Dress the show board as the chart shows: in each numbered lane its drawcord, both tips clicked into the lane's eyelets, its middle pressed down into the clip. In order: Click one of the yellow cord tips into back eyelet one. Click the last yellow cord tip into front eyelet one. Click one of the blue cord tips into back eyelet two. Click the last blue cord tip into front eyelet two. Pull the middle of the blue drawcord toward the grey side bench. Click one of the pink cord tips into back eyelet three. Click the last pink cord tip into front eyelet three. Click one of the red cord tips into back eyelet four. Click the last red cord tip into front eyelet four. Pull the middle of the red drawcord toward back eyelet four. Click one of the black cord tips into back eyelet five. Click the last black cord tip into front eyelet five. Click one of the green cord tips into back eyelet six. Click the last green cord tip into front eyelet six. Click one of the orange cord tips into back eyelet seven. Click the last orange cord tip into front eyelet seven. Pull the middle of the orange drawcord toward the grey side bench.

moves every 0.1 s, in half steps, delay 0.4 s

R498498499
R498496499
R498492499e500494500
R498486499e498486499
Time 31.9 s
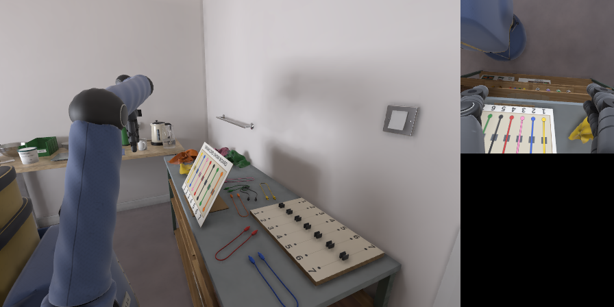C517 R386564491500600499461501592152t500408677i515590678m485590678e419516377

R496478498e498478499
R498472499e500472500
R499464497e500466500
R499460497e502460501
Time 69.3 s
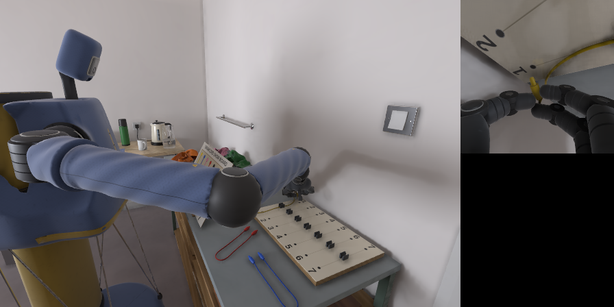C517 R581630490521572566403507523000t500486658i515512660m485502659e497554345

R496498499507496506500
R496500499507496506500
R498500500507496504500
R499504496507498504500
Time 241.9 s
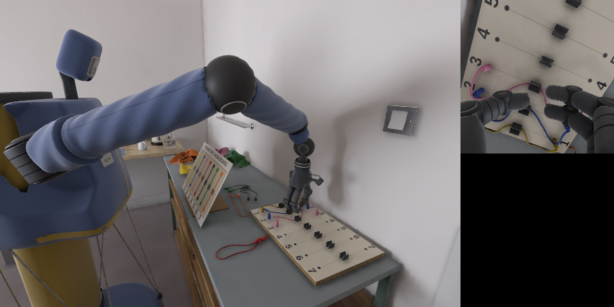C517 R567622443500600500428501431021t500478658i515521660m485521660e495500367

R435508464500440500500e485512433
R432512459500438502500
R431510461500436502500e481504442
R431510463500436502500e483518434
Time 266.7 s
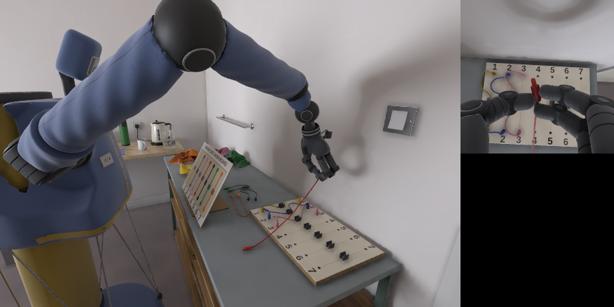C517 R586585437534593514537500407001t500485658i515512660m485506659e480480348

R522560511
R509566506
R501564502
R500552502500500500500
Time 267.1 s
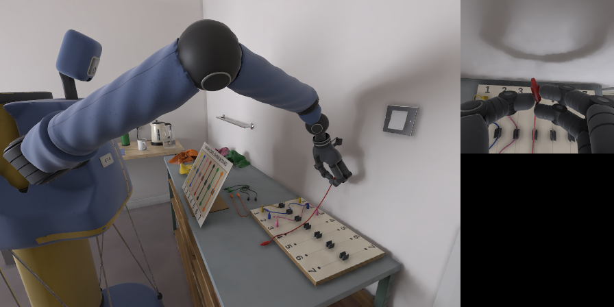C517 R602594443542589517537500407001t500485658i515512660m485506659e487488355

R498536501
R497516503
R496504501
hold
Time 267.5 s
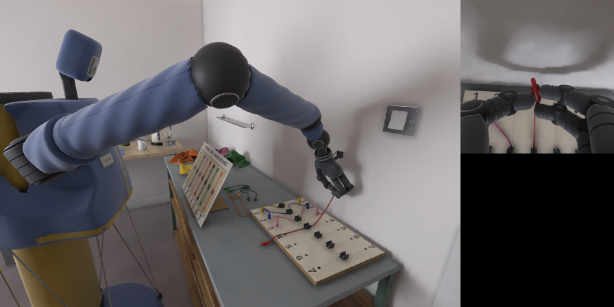C517 R605608444544588517537500407001t500485658i515512660m485506659e491497357

hold
R495500505503506503500
R489504510504514507500
R483508512507522512500
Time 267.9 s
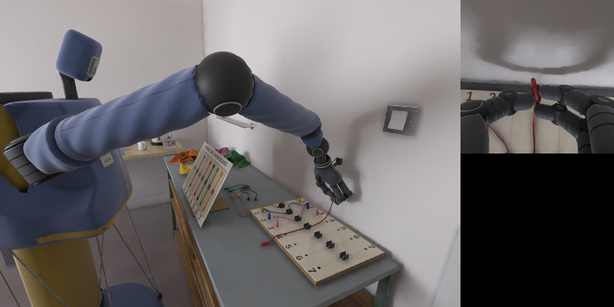C517 R605613444544588517538500407001t500485658i515512660m485506659e492500357

R479510518511530513500
R475514519517540516500
R470518522521546517500e513534505
R468520523523548516500e511536496
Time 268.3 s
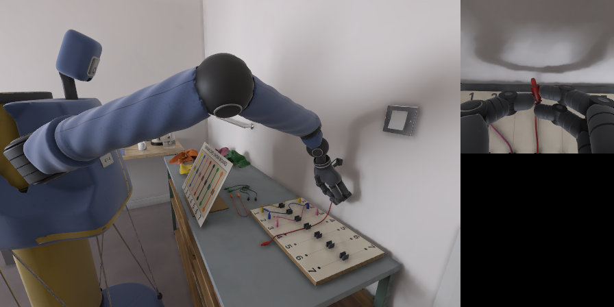C517 R604614445542589517533502406001t500485658i515512660m485506659e493500357

R470518522523550514500
R475516519525552516500
R480512516524552520500
R485510511524552522500
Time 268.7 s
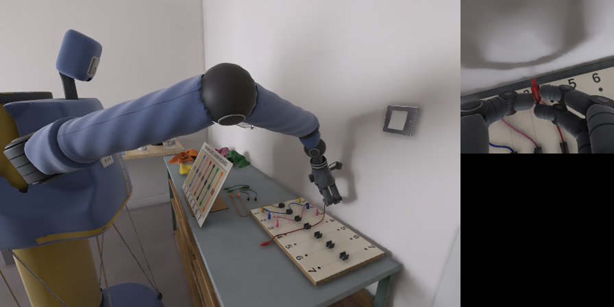C517 R599617448537591517505516401001t500485658i515512660m485506659e495505358

R492508508523552524500
R492508506527554523500
R490506506530554522500
R490506506531554518500
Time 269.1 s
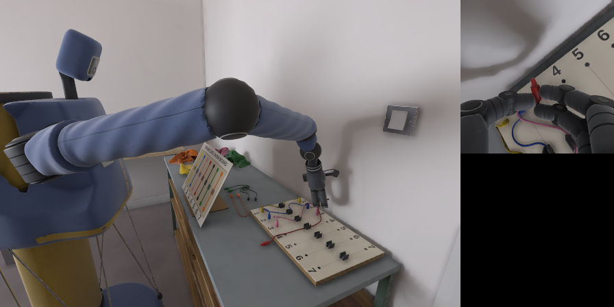C517 R594621452532593520466531411001t500485658i515512660m485506659e496513355

R490506506532554514500
R496508501531552516500e492552457
R501510496532548520500
R508510494532542522500
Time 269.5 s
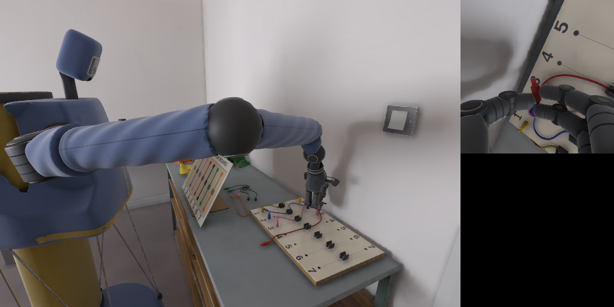C517 R592624454526593527430537438001t500485658i515512660m485506659e497522351

R513510487533536524500
R514510485536530523500
R514512483536528521500
R511510488533524516500
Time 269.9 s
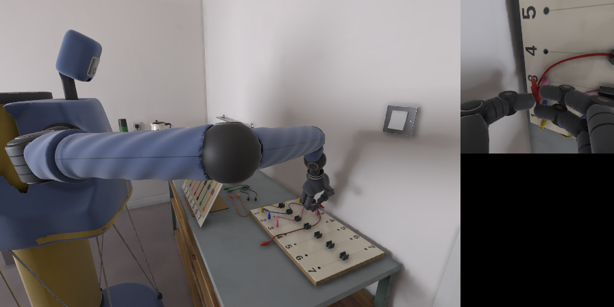C517 R592626454526589537409536478001t500485658i515512660m485506659e495532343

R511508490528522511500
R508504494523516506500
R504502493516510502500
R500500498508504500500
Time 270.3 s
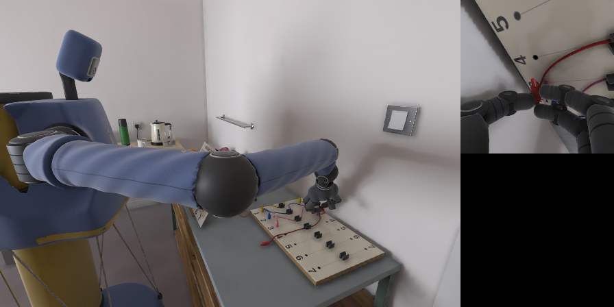C517 R595628452522582552402521508001t500485658i515512660m485506659e493544335

hold
hold
hold
R498498500503500503500
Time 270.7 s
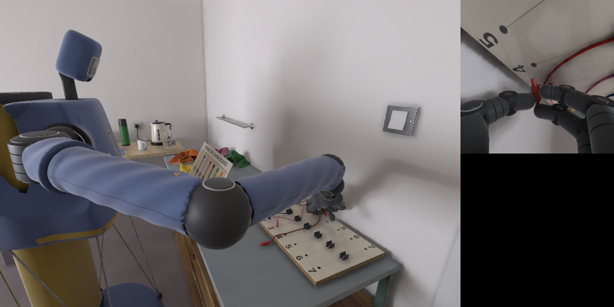C517 R597630450524574562403512523001t500485658i515512660m485506659e489553328

R498500500507498506500
R496502499509496506500
R498500500509494506500
R499500498507496506500
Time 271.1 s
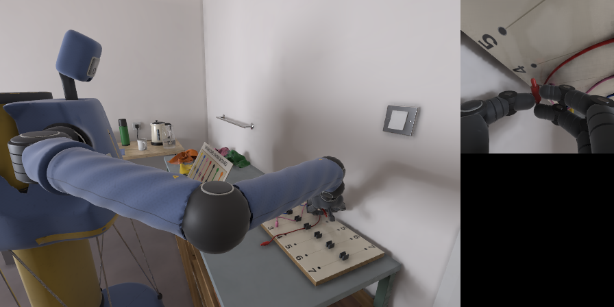C517 R597630450524573563404512523001t500485658i515512660m485506659e489554327

R498500500507496506500
R496500499509496504500
R498500500509494504500
R499502498509494506500
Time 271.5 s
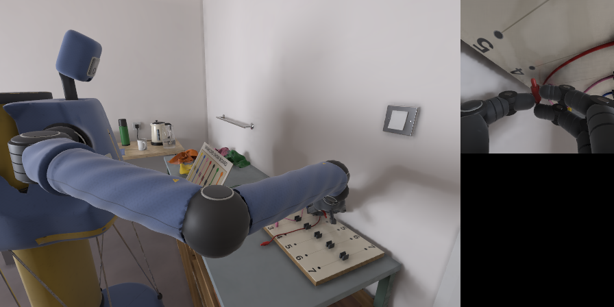C517 R597631450520571568403506522001t500485658i515512660m485506659e489556327

R498500500507496506500
R499504498505498503500
R497504495504498501500
R499506494502498500500
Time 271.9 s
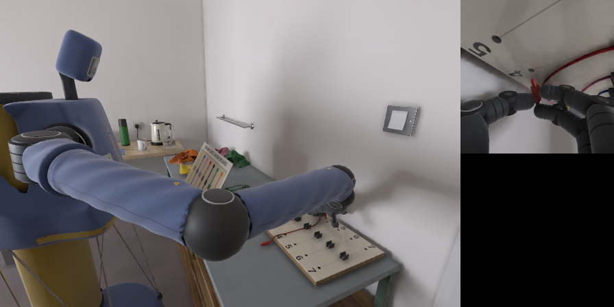C517 R597631449515567572402502519001t500485658i515512660m485506659e489558328

R502506492
hold
hold
hold
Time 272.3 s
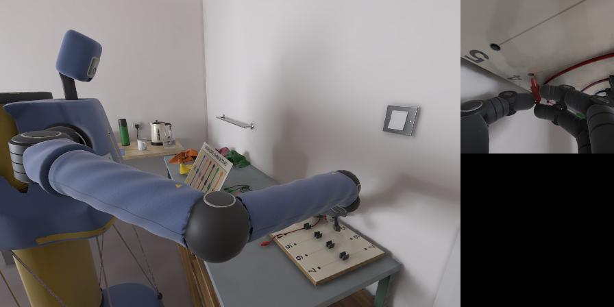C517 R597633448511565576401498516001t500485658i515512660m485506659e489560329

hold
hold
hold
hold
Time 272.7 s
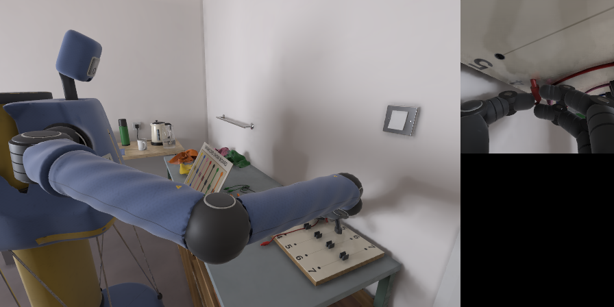C517 R597634447511564576401498516001t500485658i515512660m485506659e489560329

hold
R497498497
R497498493
R498496489500502498500
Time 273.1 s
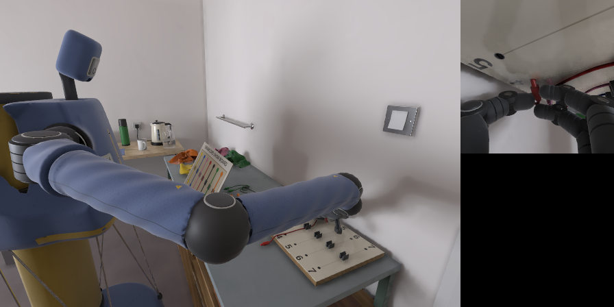C517 R597634447511564576401498516001t500485658i515512660m485506659e489560329

R500496490
R501496488500502498500
R501498488
R499498485499502498500
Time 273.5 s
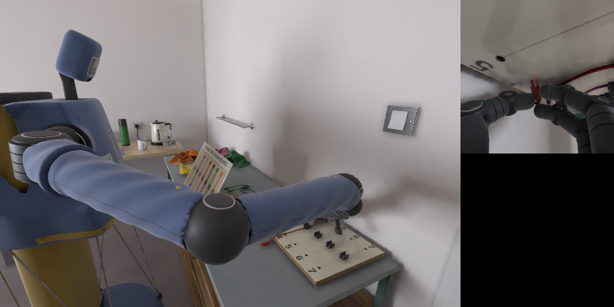C517 R597634446511564576401498516001t500485658i515512660m485506659e489560328

R499500487
R501500488498502500500m500500501
R500504490498502500500i500496498
R499506494492502500500
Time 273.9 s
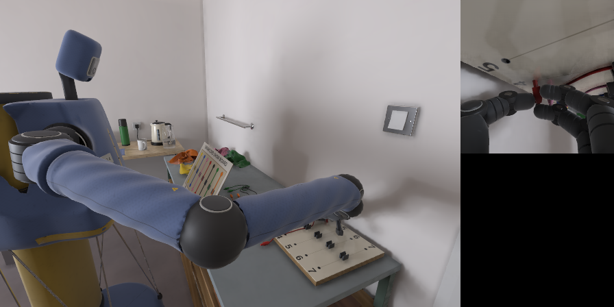C517 R598633444512564576401499517001t500485658i515513661m485506658e488561326

R498508500485502503500t500501500
R497506505481500504500t500501500
R499506506479500503500m500501502e524462539
R497510503478500505500
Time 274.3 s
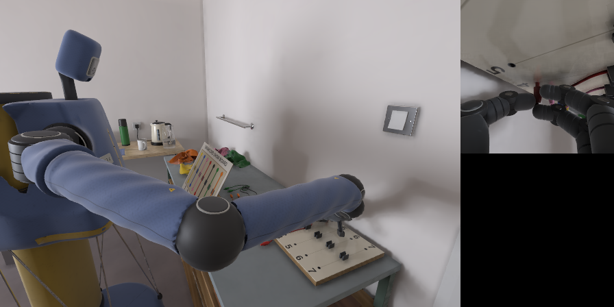C517 R598633441514565575402500519000t500486657i515511660m485504657e487560325

R497510503480500506500t500502500
R497514503485500505500i500499500
R498516501489498502500
R495518503492494500500
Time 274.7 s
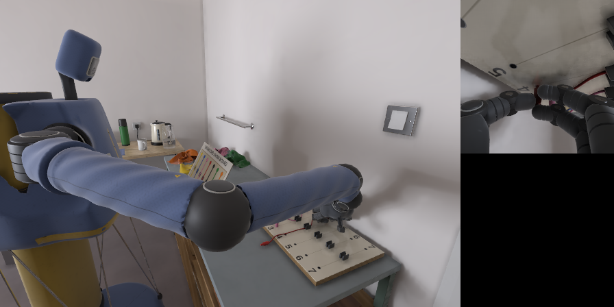C517 R598634441513574566402501519000t500486658i515509659m485503656e490554329

R495514505496490501500
R493512504498492501500
hold
hold
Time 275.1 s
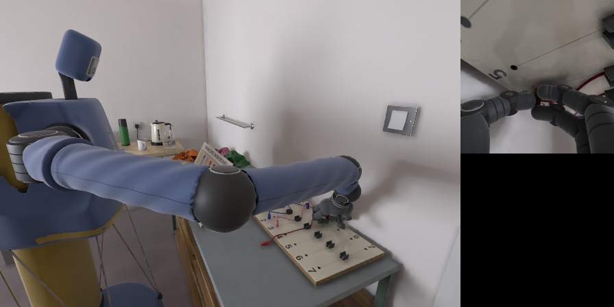C517 R598635441511580559402500518000t500486658i515509659m485502655e493549334

R493508504
R493502504t500500499i500503501m500507505
R495498505t500495500i500509501m500515505
R495490505t500492501i500512501m500519505
R495476505t500493500i500510500m500519504
